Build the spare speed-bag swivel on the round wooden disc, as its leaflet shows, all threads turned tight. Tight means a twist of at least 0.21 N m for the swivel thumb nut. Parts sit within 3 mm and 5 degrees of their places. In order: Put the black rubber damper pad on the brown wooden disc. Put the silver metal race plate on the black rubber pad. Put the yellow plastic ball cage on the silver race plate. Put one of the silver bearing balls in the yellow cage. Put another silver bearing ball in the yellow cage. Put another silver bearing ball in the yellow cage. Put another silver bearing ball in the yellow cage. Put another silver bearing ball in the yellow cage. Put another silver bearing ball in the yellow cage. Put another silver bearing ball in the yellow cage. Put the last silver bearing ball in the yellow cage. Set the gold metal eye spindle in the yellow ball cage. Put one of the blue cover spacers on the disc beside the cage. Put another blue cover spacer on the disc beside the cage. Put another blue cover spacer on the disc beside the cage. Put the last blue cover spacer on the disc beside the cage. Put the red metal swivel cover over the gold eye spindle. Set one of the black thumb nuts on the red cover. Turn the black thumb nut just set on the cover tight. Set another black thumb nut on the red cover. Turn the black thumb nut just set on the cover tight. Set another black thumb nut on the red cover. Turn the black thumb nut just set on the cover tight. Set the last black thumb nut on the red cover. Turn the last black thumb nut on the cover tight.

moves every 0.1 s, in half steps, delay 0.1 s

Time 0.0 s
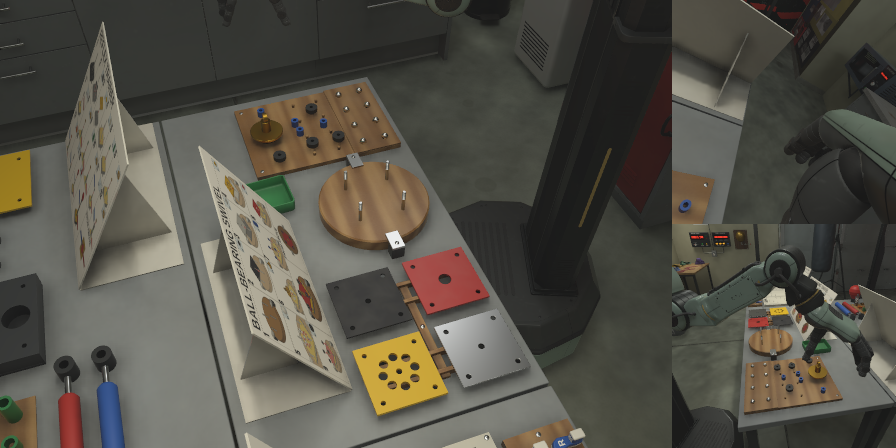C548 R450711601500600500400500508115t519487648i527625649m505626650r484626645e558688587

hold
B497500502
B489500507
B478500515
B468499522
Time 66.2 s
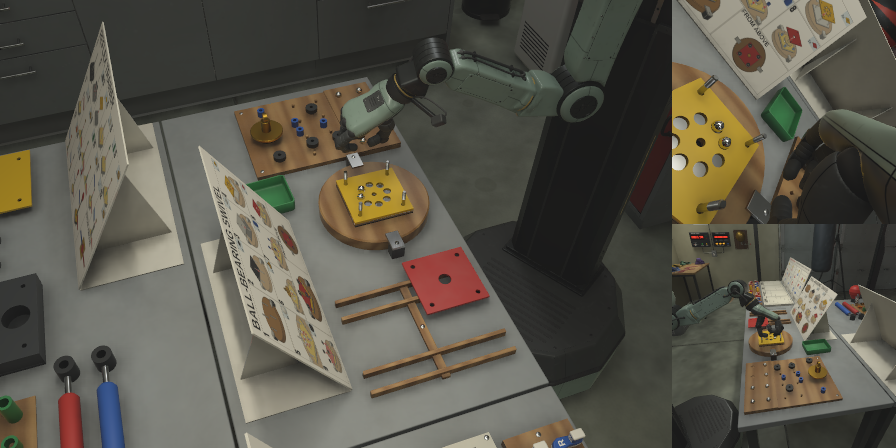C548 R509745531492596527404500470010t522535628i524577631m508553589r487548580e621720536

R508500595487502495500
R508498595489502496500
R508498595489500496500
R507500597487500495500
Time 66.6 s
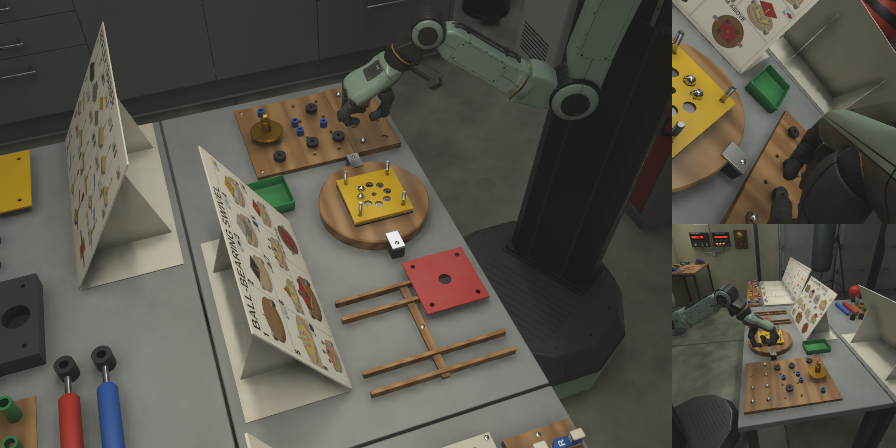C548 R511745552495599516405500470010t522535628i524577631m508553589r487548580e619720538

R506500599487502495500
R508504600489502496500
R509512598487500495500
R509526592487500495500
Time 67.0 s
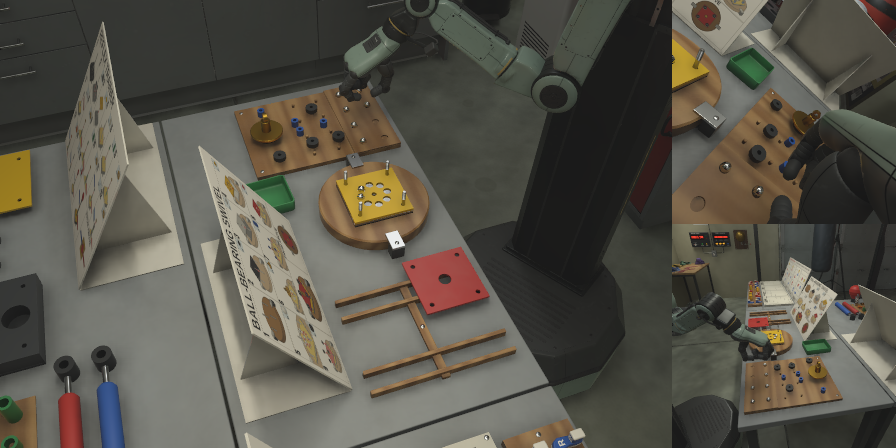C548 R513746574498600505404499470010t522535628i524577631m508553589r487548580e612719545

R506546578491502496500
R504558555495502496500
R502554527499500497500
R502538507
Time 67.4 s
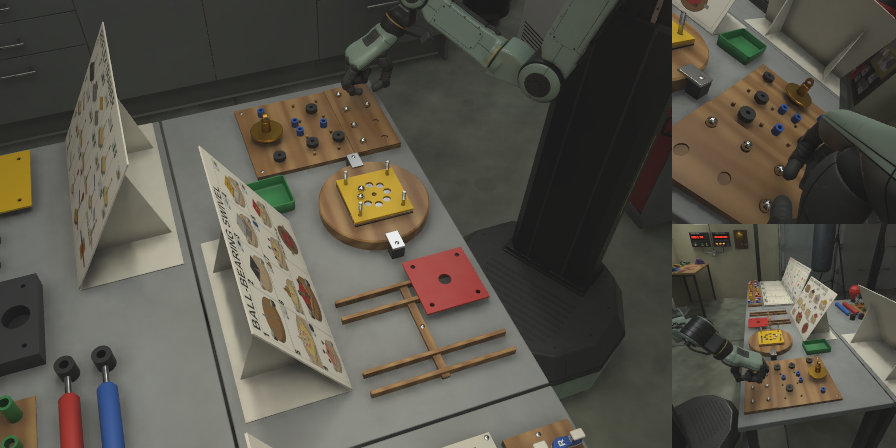C548 R514758586500600499404500471010t522535628i524577631m508553589r487548580e609718550

hold
hold
R500500500
hold
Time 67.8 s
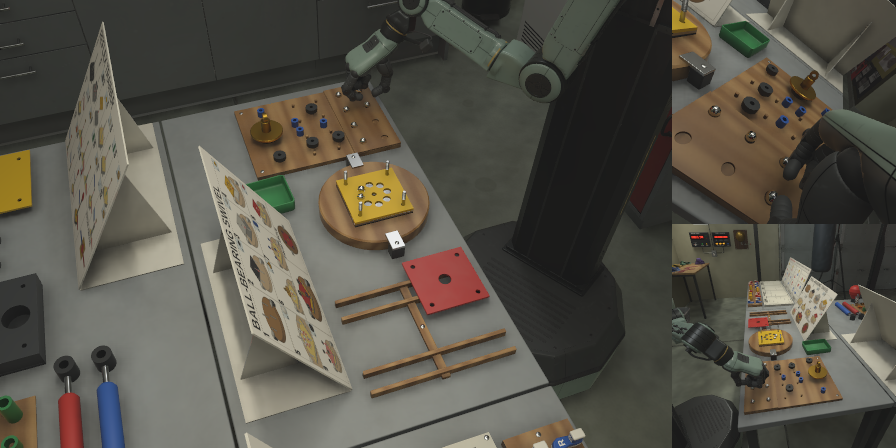C548 R514760586500600500404500471010t522535628i524577631m508553589r487548580e609718549

R498506499
R498516499
R498526499
R500528500
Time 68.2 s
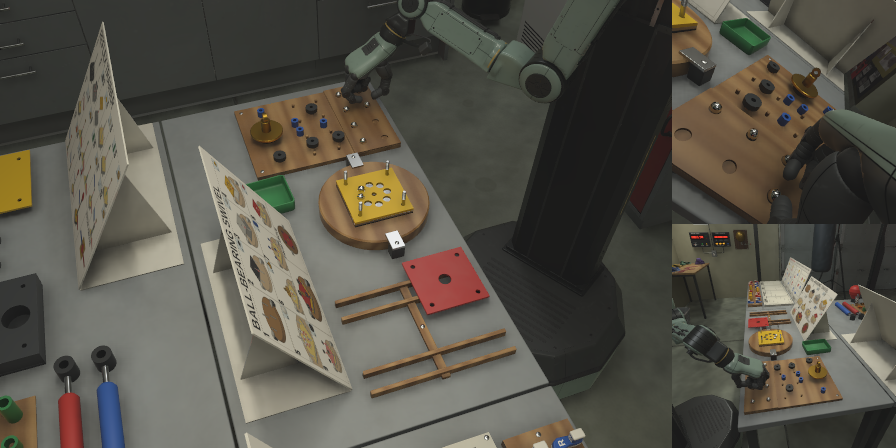C548 R514763586500600500404500471010t522535628i524577631m508553589r487548580e609718549

R500522500
hold
hold
R500500500
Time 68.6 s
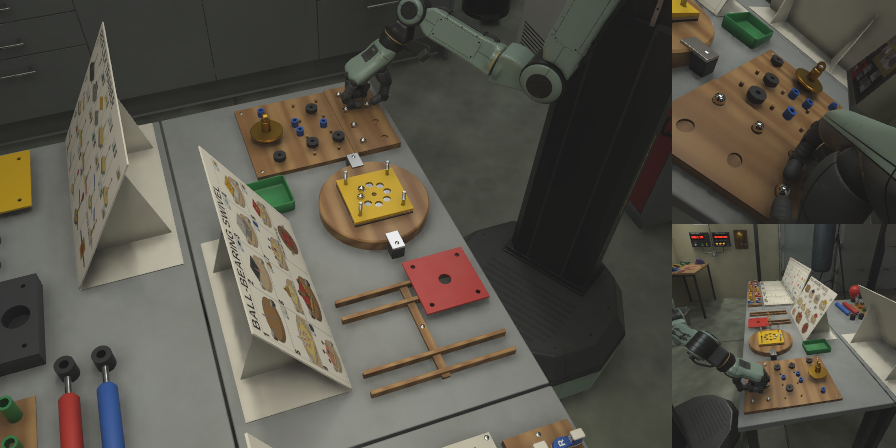C548 R514766586500600500404500471010t522535628i524577631m508553589r487548580e610718549

hold
Rt500503500i500497500
Rt500504500i500495500
Rt500504500
Rt500503500i501495500
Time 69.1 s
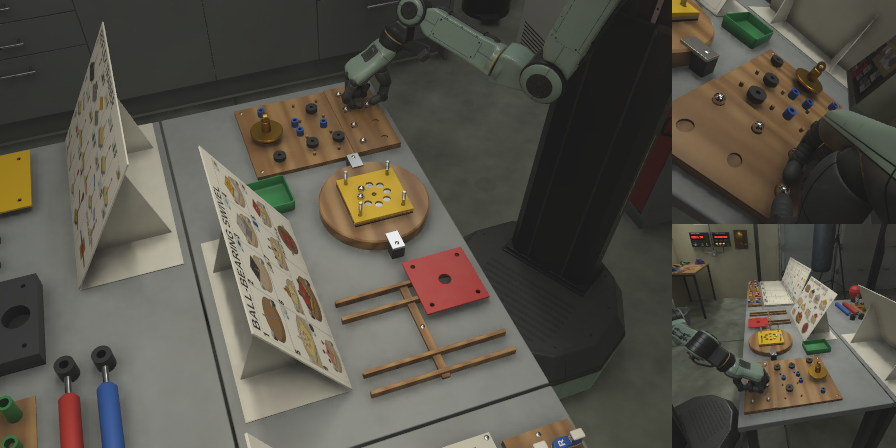C548 R514766586500600500404500471005t522539629i524573631m508553589r487548580e610718549

Ri501495500
Ri501495500
Rt500498500i500499500
Rt500501498i500498498m500500499r500500499
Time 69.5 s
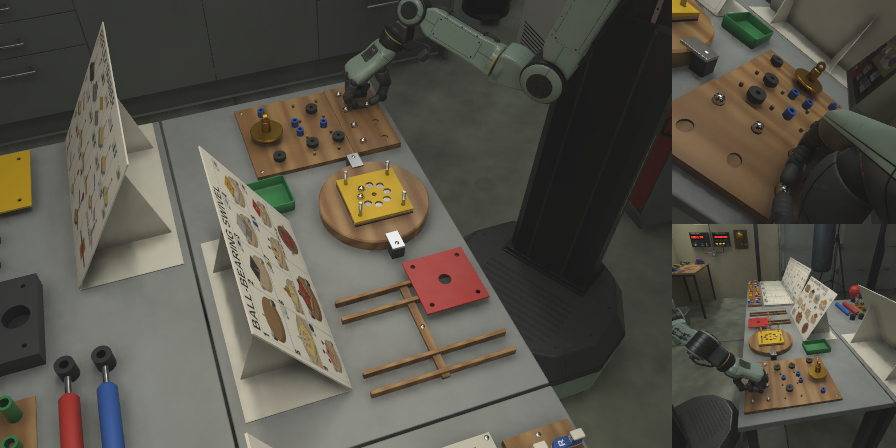C548 R514766586500600500404500471003t522539629i525569631m508553589r487548580e610718549

Rt500503498m500500496r500500497
Rt501505498i501496498r500500496
R500494500m500500496
R500478500t501505499m500500496r500500496
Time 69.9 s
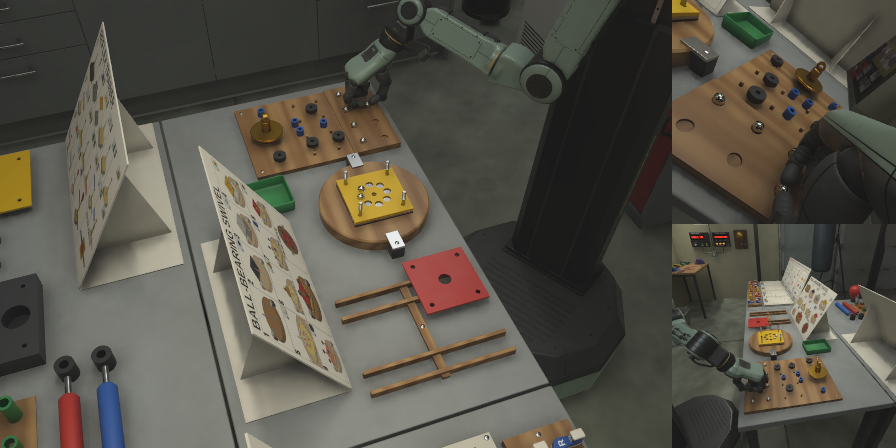C548 R514766586500600500404500471002t522540628i525569630m508553585r487548576e610718549

R500456496i500495498m500500496
R501432487t500506498i500494498m500500496r500500497
R502426468m500500496r500501497
R501434442
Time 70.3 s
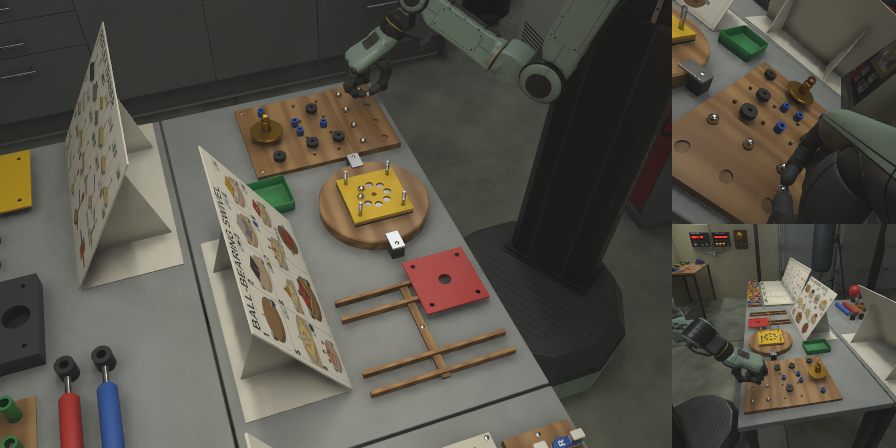C548 R514752583500600500404500471002t522540629i524569631m508553580r487548572e609718548

R503452420t501507498i501494497m500500497r500501497
R504472407
R504488401t501507497m500501498r500501498
R503496398
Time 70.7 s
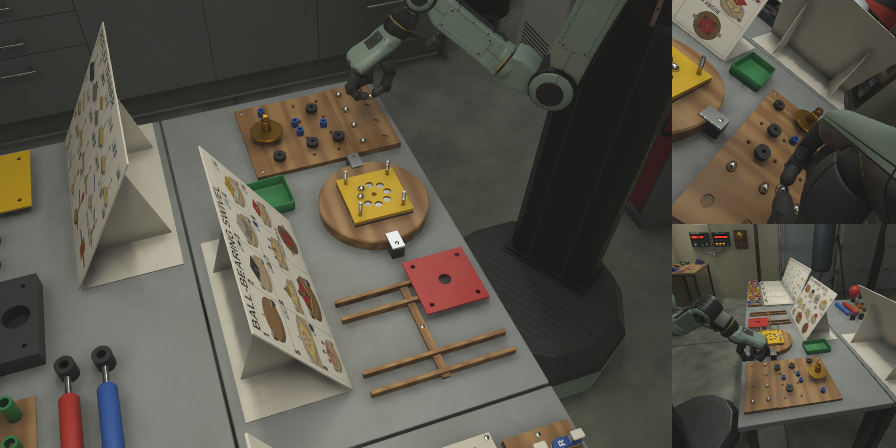C548 R515745563500600501404500471001t522540629i524569631m508553577r487550569e614720542

R503500398
R504502401m500500499r500502499
R504500401
R504500401
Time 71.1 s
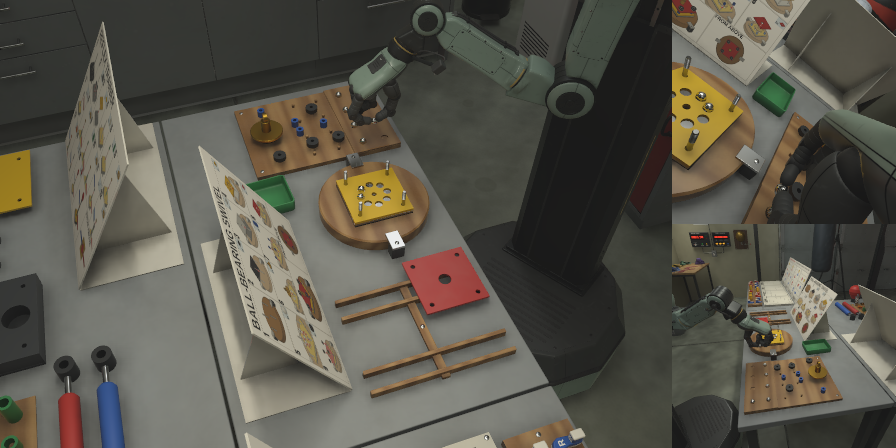C548 R515745541500600501404501471002t522540629i524569631m508554576r487552568e620720538

R504500401
R504500401
R505504405
R503512415
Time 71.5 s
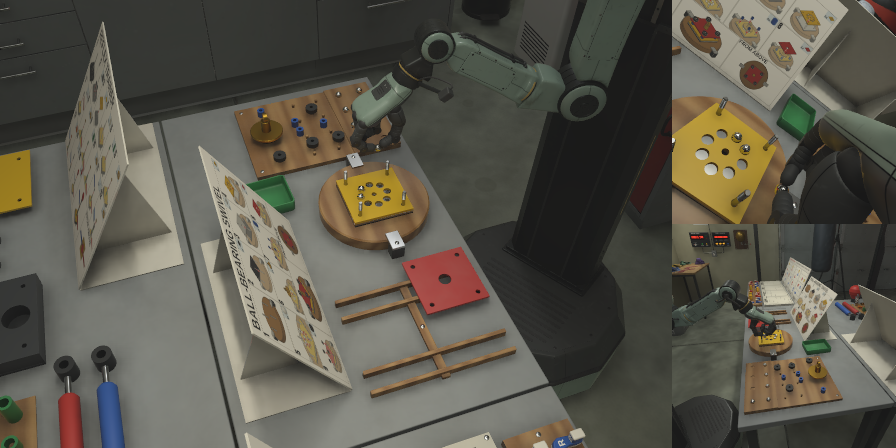C548 R516746519500600501404501471002t522540629i524569631m508554576r487552568e623720536

R502526439
R502544468
R501552487
R501546498
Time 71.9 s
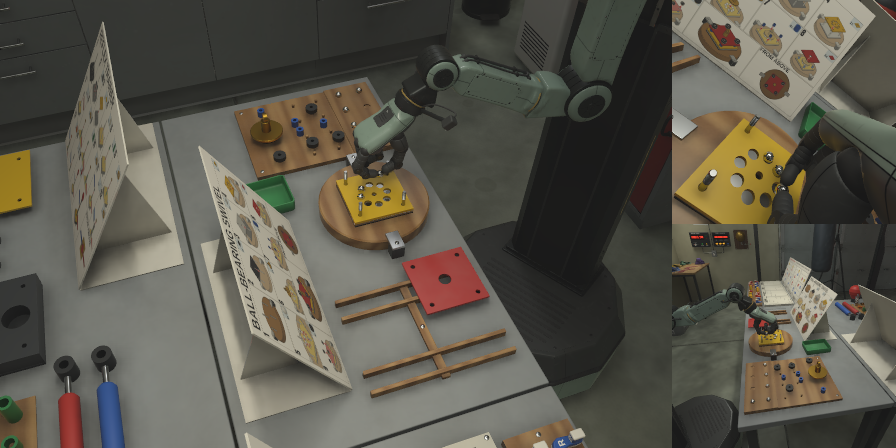C548 R516754509501600500404501471002t522540629i524569631m508554576r487552568e625720536

R499532502
hold
R502502501
hold
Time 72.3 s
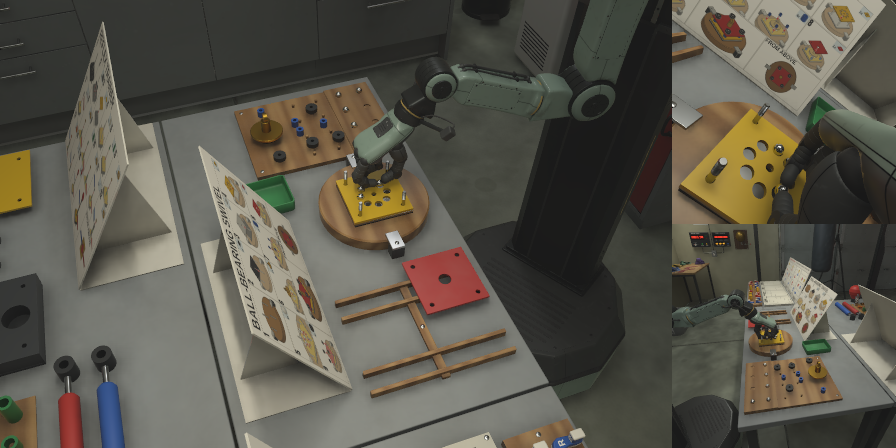C548 R516758510500600500404500471002t522540629i524569631m508554576r487552568e626720536

R500502500
hold
Rt501503498i501497498
Rt500501500i500499500
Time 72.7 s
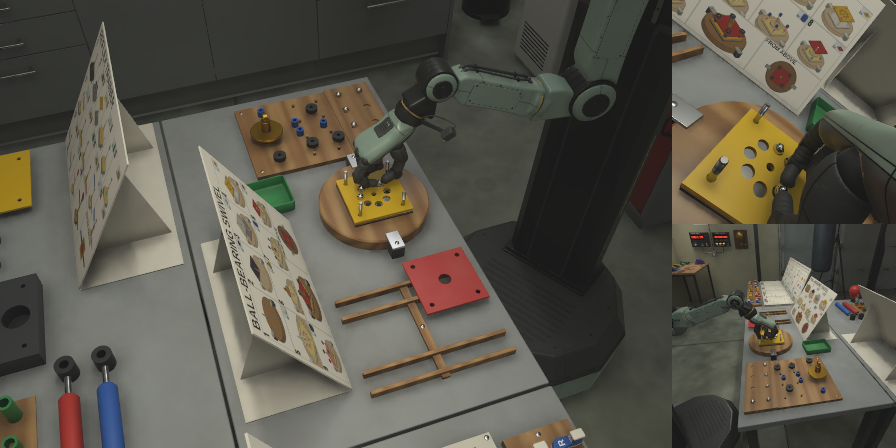C548 R516758510500600500404500471002t522540629i524569631m508554576r487552568e627720536

Rt500499500i500501500
hold
Rt500498500i500502500
Rt500498500i500503500
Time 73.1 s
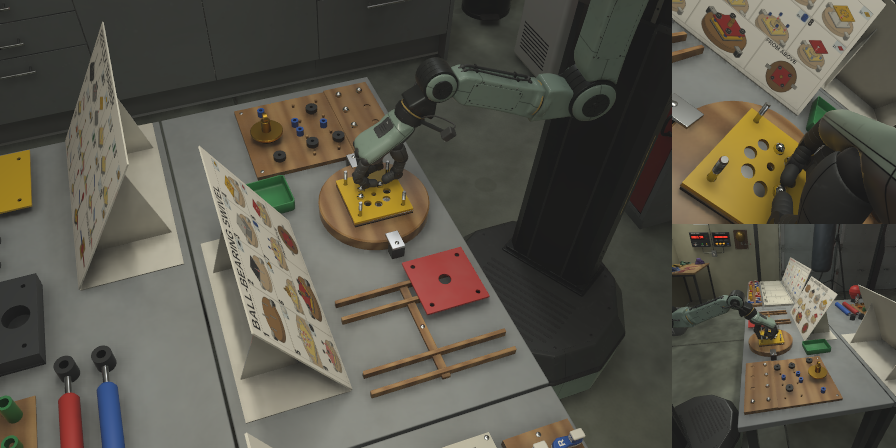C548 R516758510500600500404500471003t522539629i524569631m508554576r487552568e627720536

Rt500495500i499507500m500500501r500500501
Ri498511500m500499506r500498505
Rt500497500i498511500m500498509r500497508
Rt500500499i499509501m500498509r500497508
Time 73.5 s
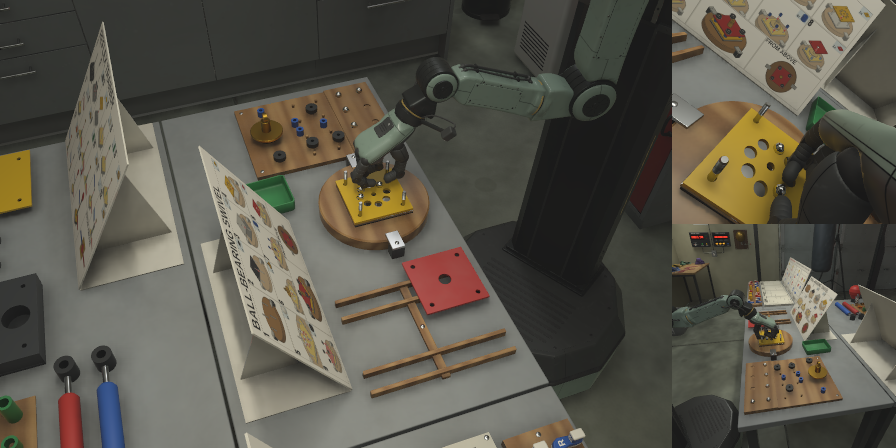C548 R517758510500600500404500471011t522535629i523577630m508552581r487550572e627720536

R498492499t500501500i499505501m500500507r500499506
R498474499m500501505r500500504
R498452510i500498500
R499438530i500496500
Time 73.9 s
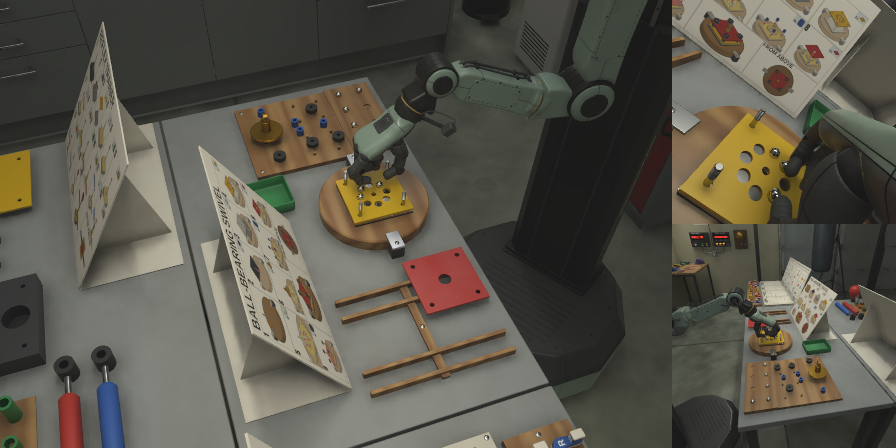C548 R516752511500600500404500471012t522536629i523582631m508552589r487549579e625720536

R495448556i501496500
R491474583
R492494598r500499501
R490500601
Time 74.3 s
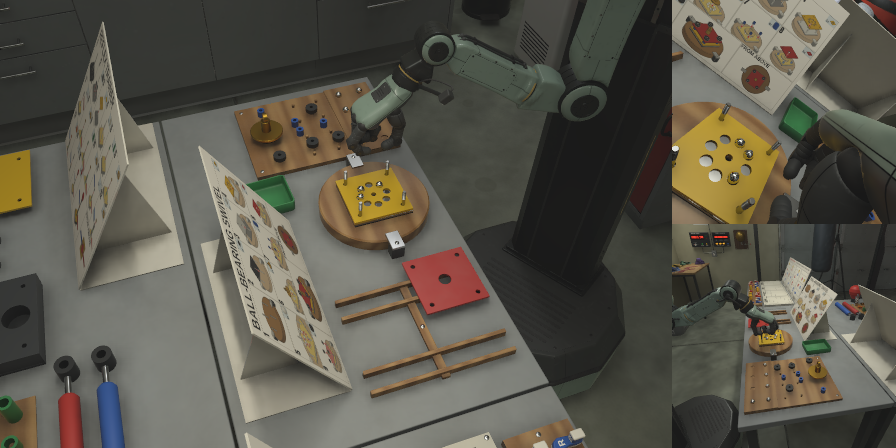C548 R515745527500600499404500471010t522536629i524578631m508553589r487549579e622720537

R490502601
R491500600
R492500598
R491500600
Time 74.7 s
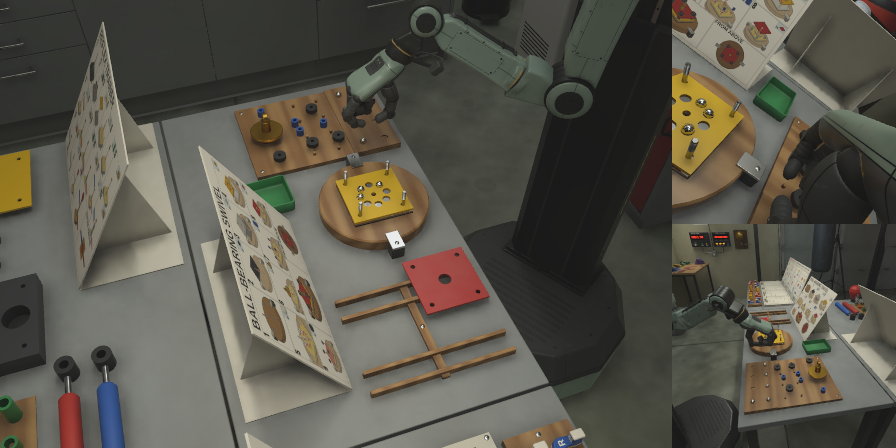C548 R513745550500600499404500471010t522536629i524578631m508553589r487548580e617720539

R491500600
R493500600
R491500600
R491500600
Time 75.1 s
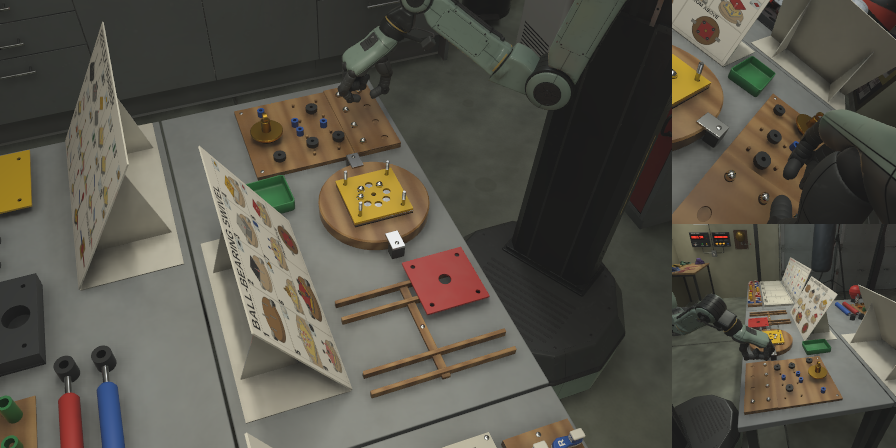C548 R512745572500600499404500471010t522536629i524578631m508553589r487548580e609718546

R492504598
R492510598
R493526590
R494548577
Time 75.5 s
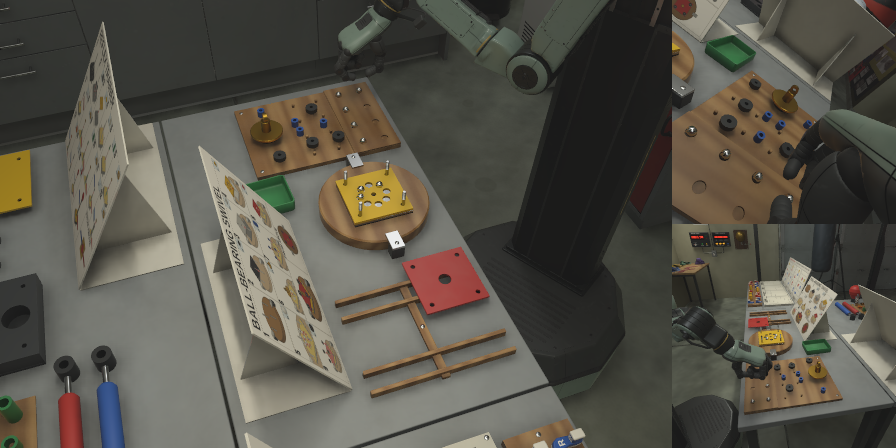C548 R510748594500600499404500471010t522536629i524578631m508553589r487548580e601715556

R497558552
R499552523
R500538504
hold
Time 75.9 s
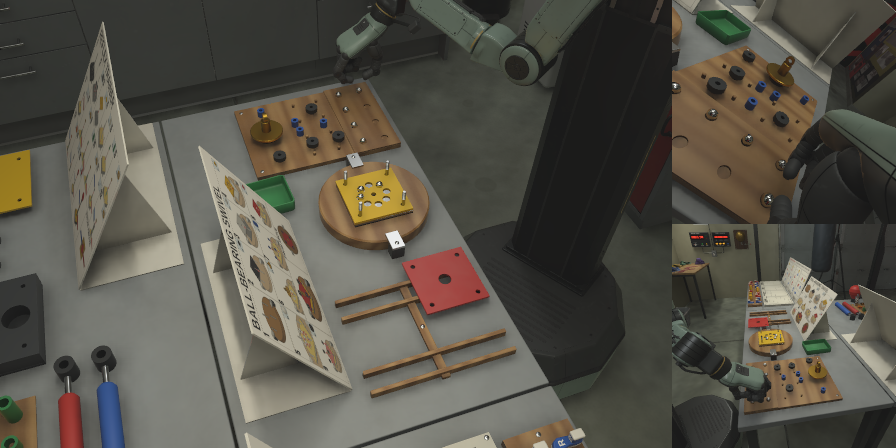C548 R509759602501600499404500471010t522536629i524578631m508553589r487548580e600714559

hold
R500500500
hold
R500506500
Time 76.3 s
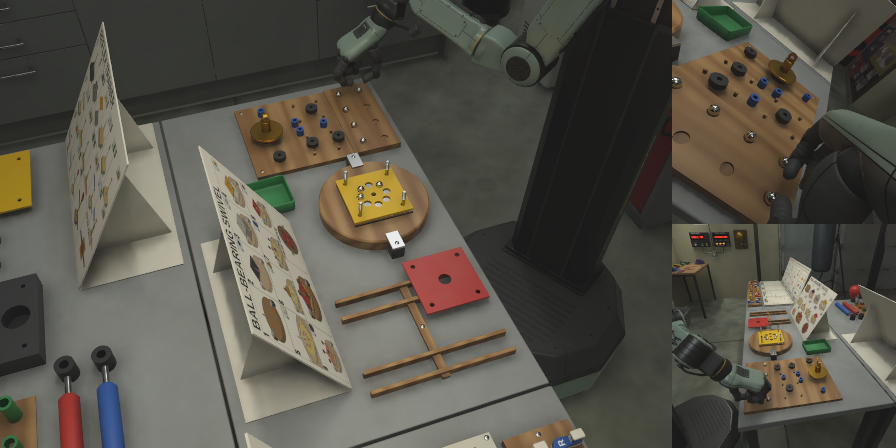C548 R509760602500600500404500471010t522536629i524578631m508553589r487548580e601715559

R499518497
R499526497
R498528499
R500520500
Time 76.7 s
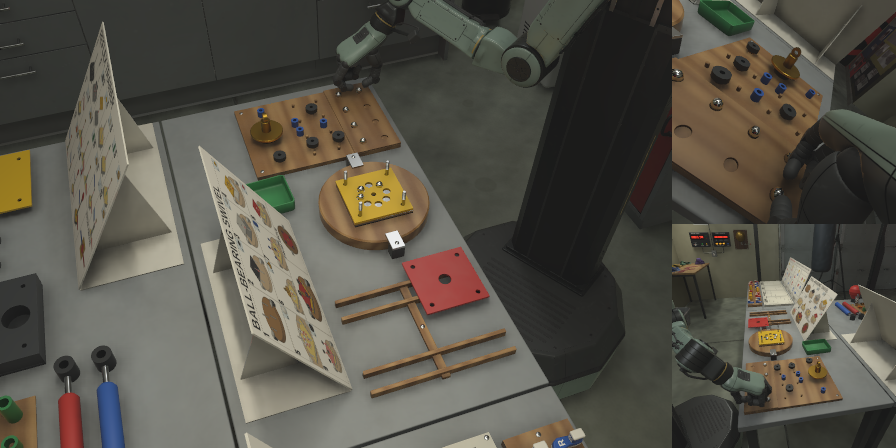C548 R509765601500600500404500471010t522536629i524578631m508553589r487548580e601715559

R500508500
hold
hold
Ri499500500
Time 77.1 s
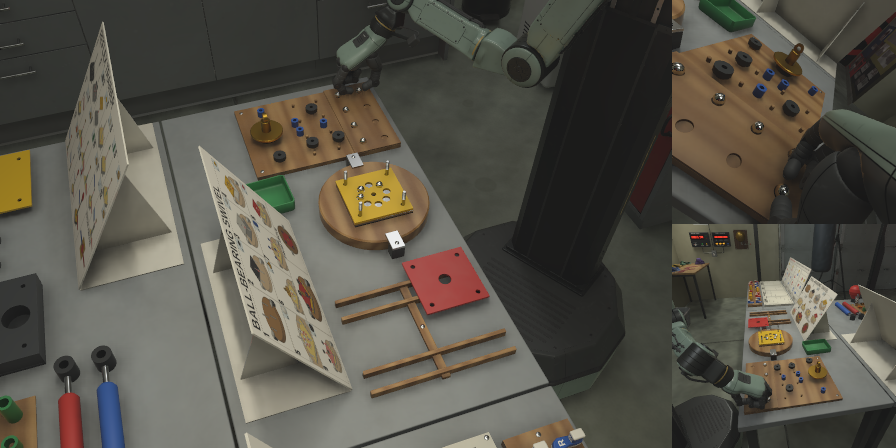C548 R509766601500600500404500471010t522536629i524577631m508553589r487548580e601715559

Rt500501500i500497500
Rt500504500i500495500
Ri501495500
Ri501495500
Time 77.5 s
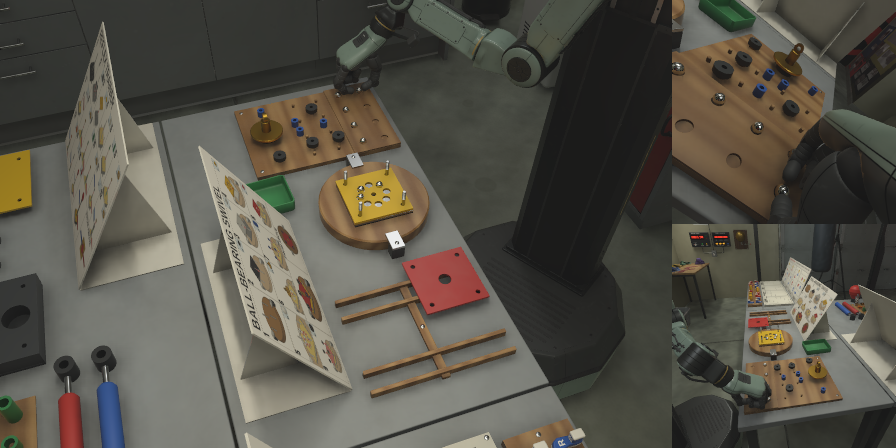C548 R509766601500600500404500471005t522539629i524573631m508553589r487548580e601715558

Rt500502500i501495500
Rt500497500i500495500
Rt500498500i500499500
Rt500501498i500499498r500500499
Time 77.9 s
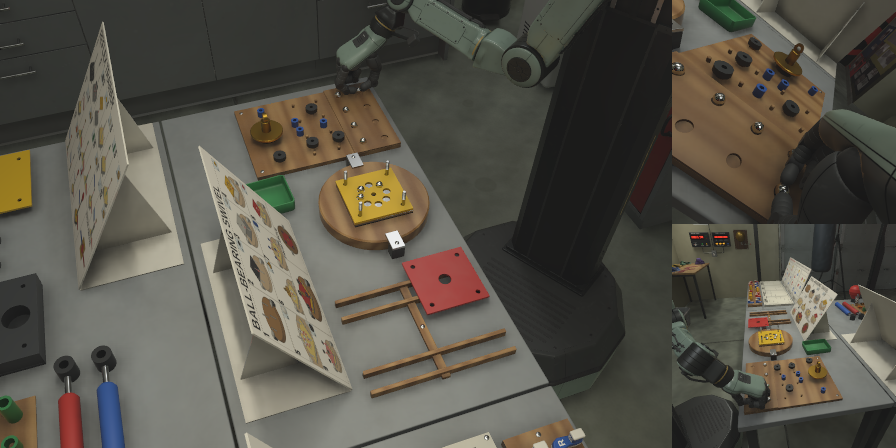C548 R509766601500600500404500471004t522537629i524569631m508553589r487548580e601715558

Rt501505498i501497498m500500497r500500497
Rt501506497i501495497m500500496r500500496
R500496500
R500482500t500506498i500495498m500500496r500500496
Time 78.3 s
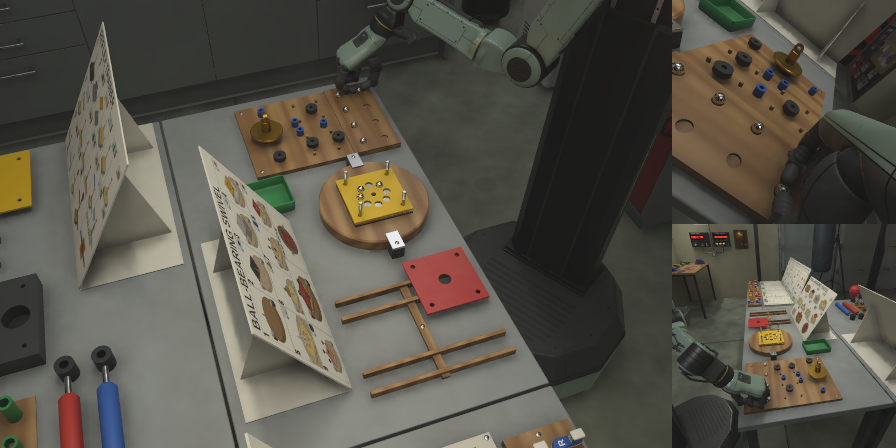C548 R509766601500600500404500471002t523539628i525568630m508553585r487548576e601715558

R501460498i501495498m500500496
R501436487m500500496r500500497
R503424471i501494497m500500496r500501497
R507430445
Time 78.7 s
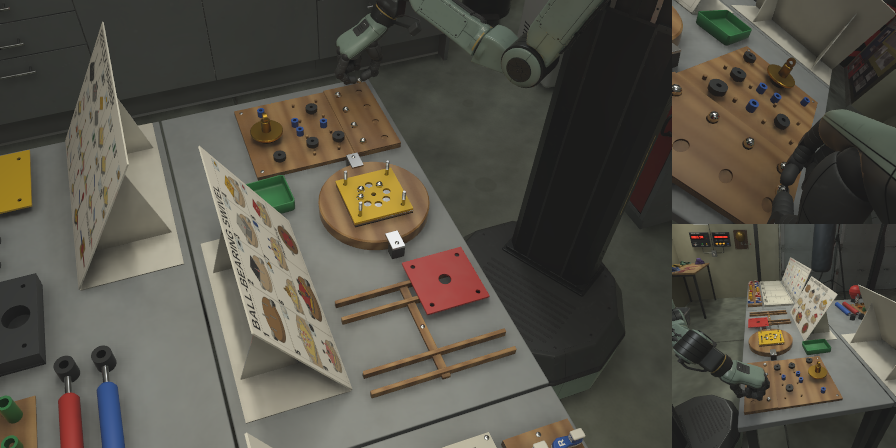C548 R509753598500600500404500471002t522540628i525568630m508553581r487548572e601715558

R510448420m500500497r500501497
R511472406498500499500t501506498m500500497r500501497
R510488399
R510498397m500501498r500501498
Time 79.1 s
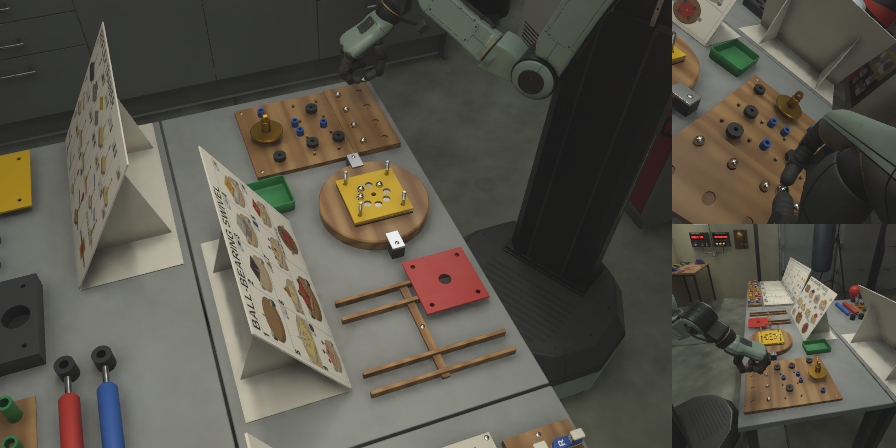C548 R511745578500600500404500471002t522540629i524568630m508553577r487550569e607718549

R511500399
R511500399r500502499
R511500399
R511500399
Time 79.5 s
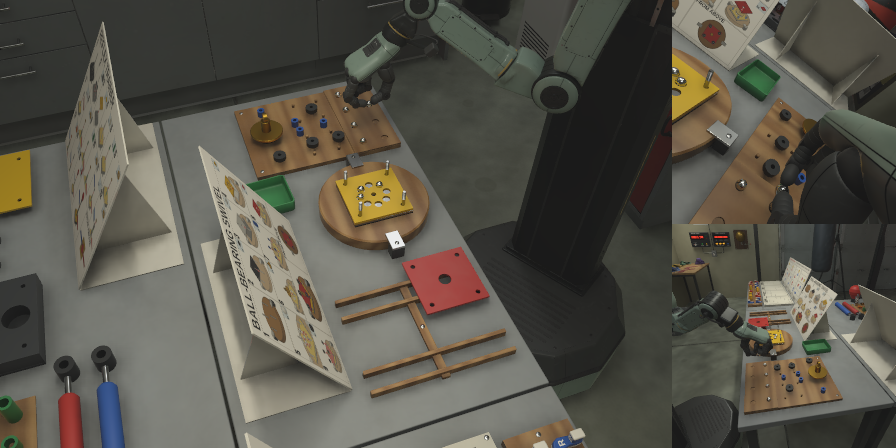C548 R514745556500600500404500471002t522540629i524568630m508554576r487552567e616720540

R511500399
R512500397
R510500397
R511500399
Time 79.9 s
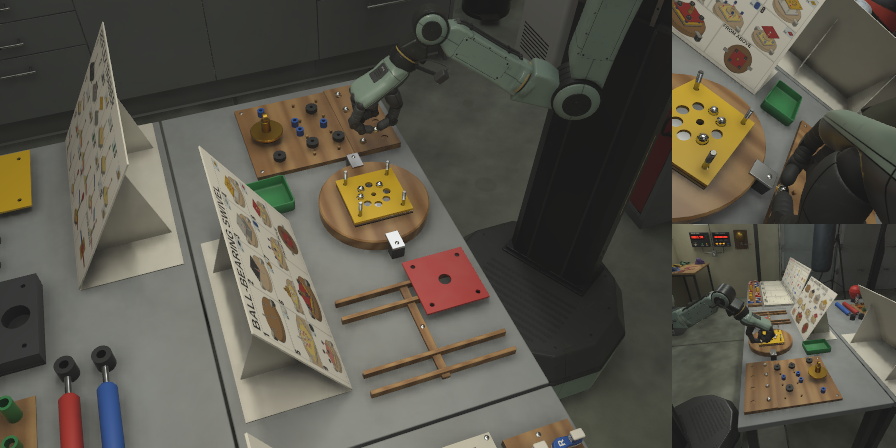C548 R516745533500600500404500471002t522540629i524568630m508554576r487552567e622720537

R511500401
R511500399
R510502403
R509510411
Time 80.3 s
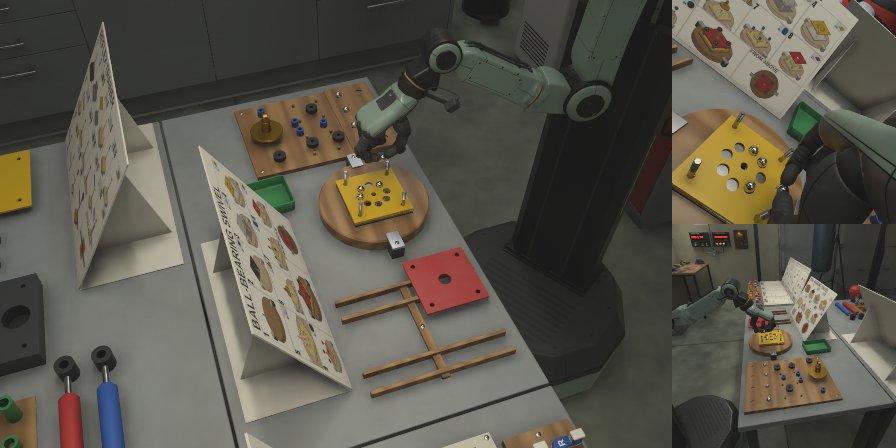C548 R518745510500600500404500471002t522540629i524568630m508554576r487552567e624720536

R507522428
R504540457
R502552484
R501548498
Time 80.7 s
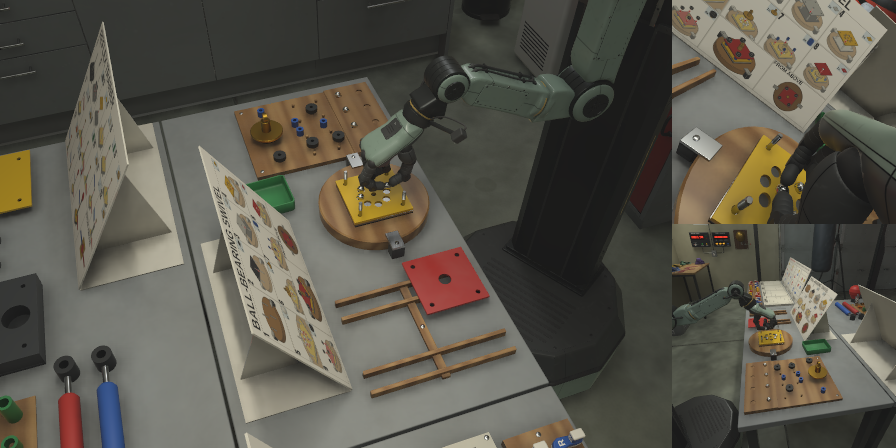C548 R519754499500600500404500471002t522540629i524568630m508554576r487552567e626720536

R501536503
R502518501
hold
hold
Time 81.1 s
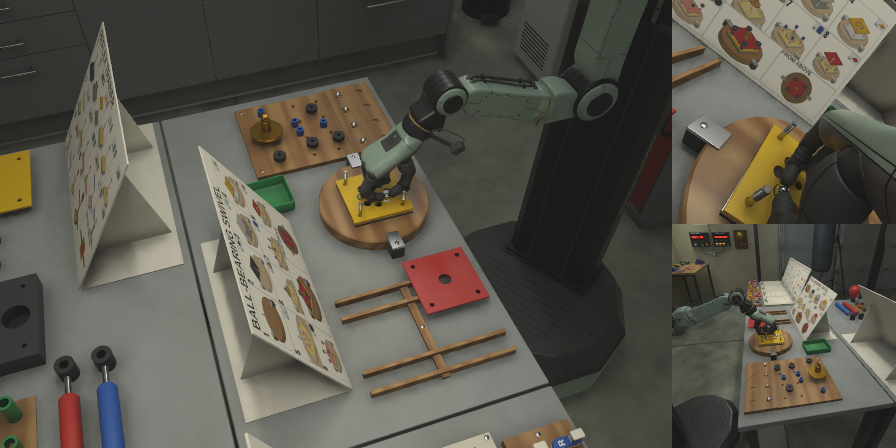C548 R520758499500600500404500471002t522540629i524568630m508554576r487552567e627720537

Ri501494498
Rt500502499i500497499
Rt500499500i500500499
Ri500501499
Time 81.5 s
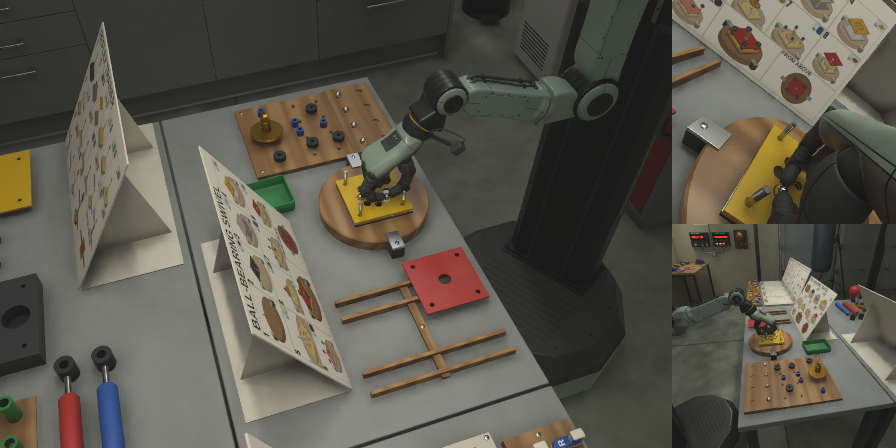C548 R520758499500600500404500471002t522539629i524568631m508554576r487552567e627720537

Rt500499500
Rt500498500i500502500
Rt500496500i499507500m500499506r500498505
Rt500496500i499508500m500499507r500499506
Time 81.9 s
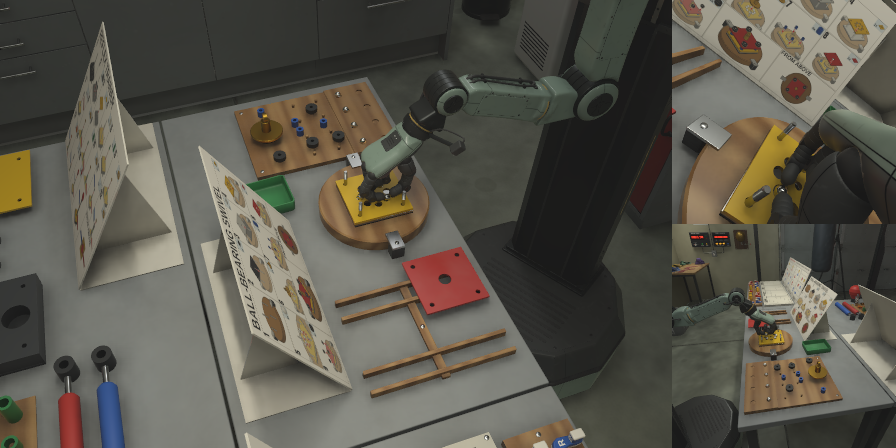C548 R520758499500600500404500471006t522537629i524571630m508553577r487551568e627720537

Rt500498500m500500507r500499506
Rm499500507r500499506
Rm499500506r500499505
R500488500m500499505r500498505
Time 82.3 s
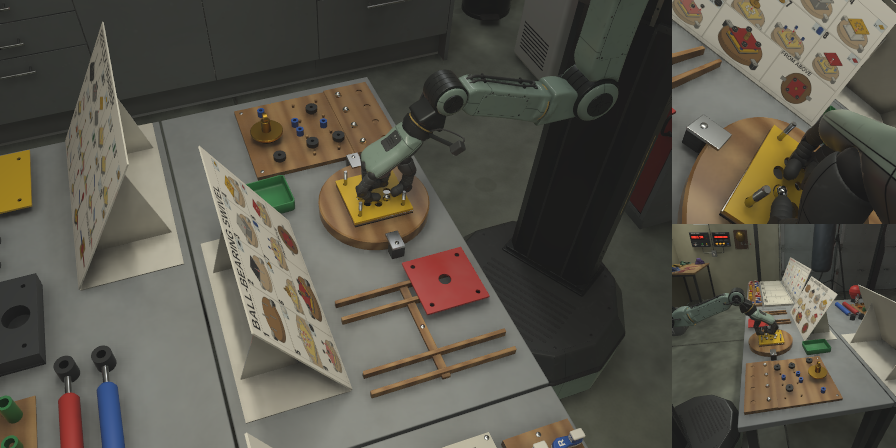C548 R520758499500600500404500471010t522535629i523577630m508553587r487549577e627720537

R499470502m500500502
R497450512500498500500m500500501
R494436528500494500500m500500501
R488452553500490500500
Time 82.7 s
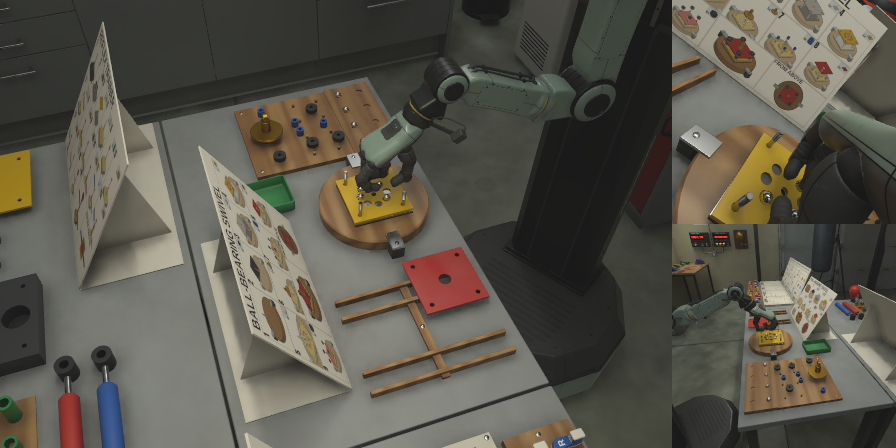C548 R519748502499600499405499469010t522535629i523577630m508552589r487548579e625720536

R485478578501486498500
R481496592501482498500
R480500595500482500500
R480500595500482500500
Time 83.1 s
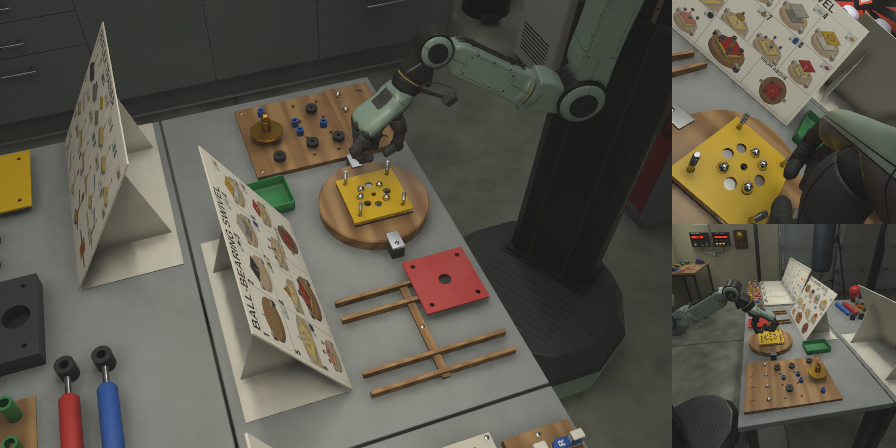C548 R515745522500600499410499457010t522535629i523577630m508552590r487548579e620720537

R483500594503482499500
R483508592503484499500
R481516592503484499500
R483534581501484498500
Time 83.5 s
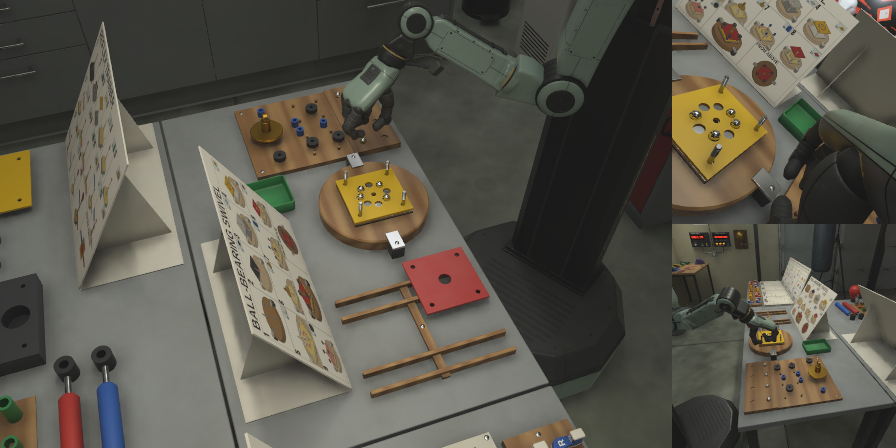C548 R511747543500600499416500445010t522535629i523577630m508552590r487548579e611719541

R485554565500488500500
R493558540502494501500
R498548516502498501500
R501528503
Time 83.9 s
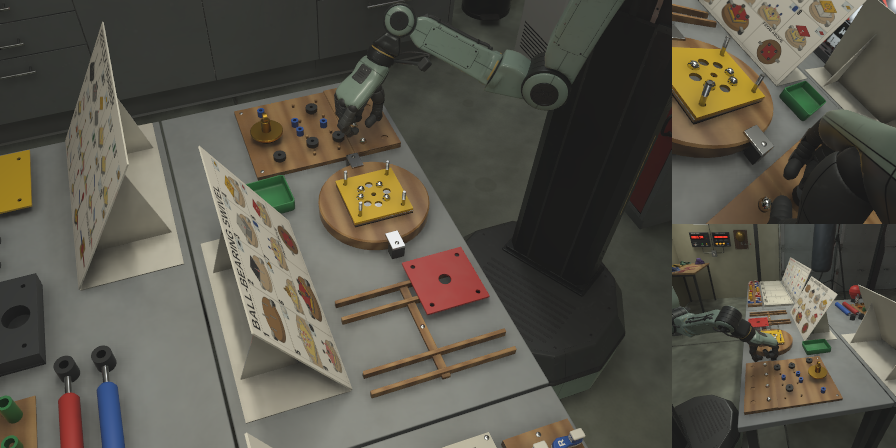C548 R509759552500600499420499440010t522535629i523577630m508552590r487548579e608719544

R501510498
hold
R500500500
hold
R502508501
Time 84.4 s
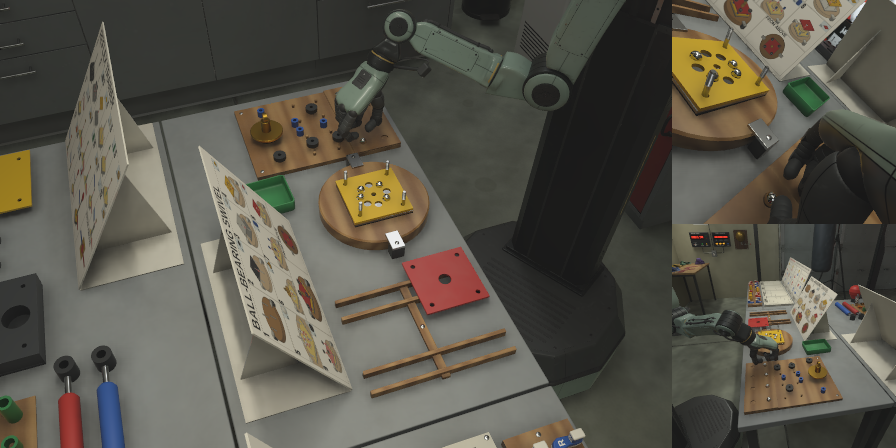C548 R509760552500600499420500440010t522535629i523577630m508552590r487548579e609719543

R502520501
R500526500
R500526500
R502520501
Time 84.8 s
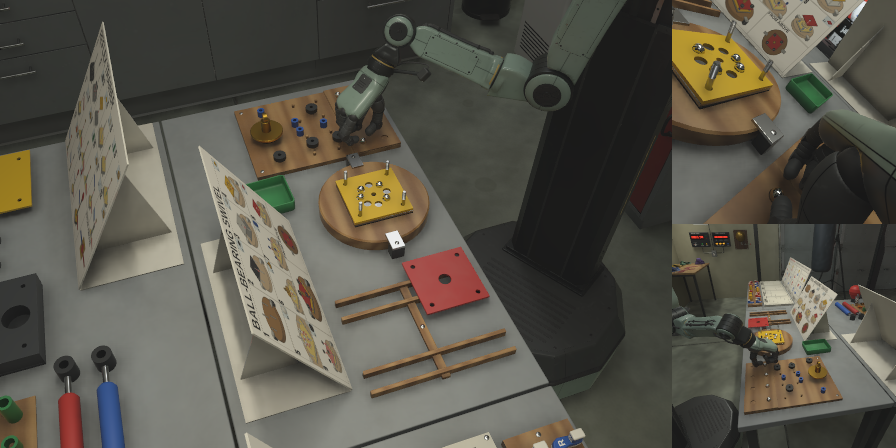C548 R509764552500600499420500440010t522535629i523577630m508552590r487548579e610719543

hold
R500500500502500501500
hold
hold
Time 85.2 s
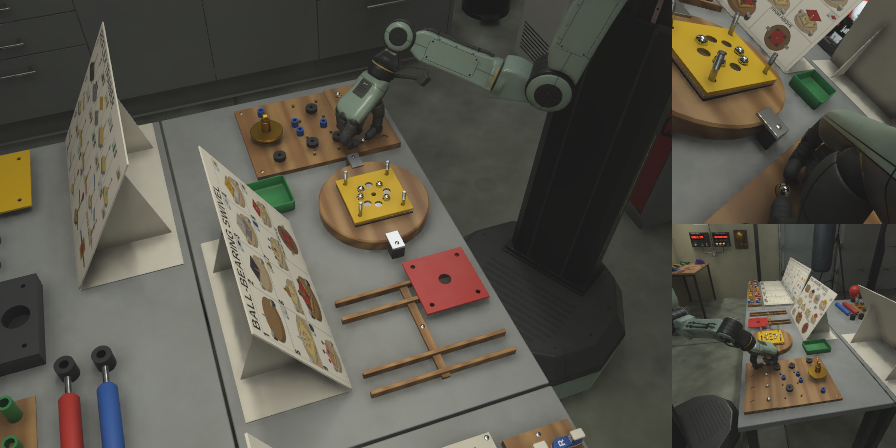C548 R510766553500600500420500440010t522535629i523577630m508552590r487548579e610719543

Rt500504500i500497501
Rt500505500i500496501
Rt500504500i500495500
Ri501495500
